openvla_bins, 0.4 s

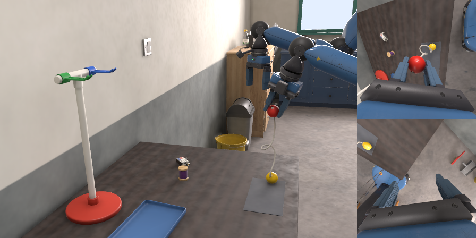R 336 -147 1413, 2 96 29, -45 -25 86, 94. L 326 -30 1136, -25 84 49, 78 47 -42, 40. Base. Camera 597, -4 -95 -29

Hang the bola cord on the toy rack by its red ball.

128 128 128 128 128 128 255 130 63 121 108 181 162 76 128 128 128
